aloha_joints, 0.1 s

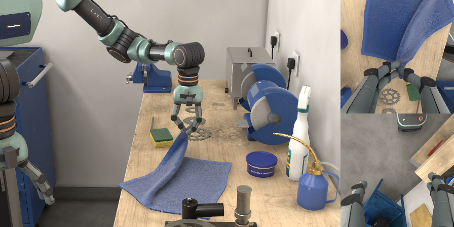R joints 54 0 56 0 -110 -90, 656 -237 243, 0 0 -100, 0 100 0, 126, tips 0 -75 146, 12 74 147, -12 74 147. L joints 3 43 99 44 -99 50, 429 444 121, 0 -1 -100, -71 -70 1, 0, tips 0 10 145, 12 -3 146, -12 -4 146. Torso joints 891. Camera 1372 -525 710, -67 64 -37, 69 72 0
[0.051, 0.751, 1.720, 0.768, -1.731, 0.880, 0.00, 0.000, 0.010, 0.145, 0.012, -0.003, 0.146, -0.012, -0.004, 0.146, 0.943, 0.000, 0.983, -0.002, -1.925, -1.571, 1.00, 0.000, -0.075, 0.146, 0.012, 0.074, 0.147, -0.012, 0.074, 0.147, 0.891]

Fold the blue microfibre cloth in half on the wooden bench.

[0.120, 0.697, 1.617, 0.694, -1.722, 0.967, 0.00, 0.000, -0.014, 0.132, 0.012, 0.015, 0.136, -0.012, 0.015, 0.137, 0.943, 0.000, 0.983, -0.001, -1.925, -1.571, 1.00, 0.000, -0.075, 0.146, 0.012, 0.074, 0.147, -0.012, 0.074, 0.147, 0.891]
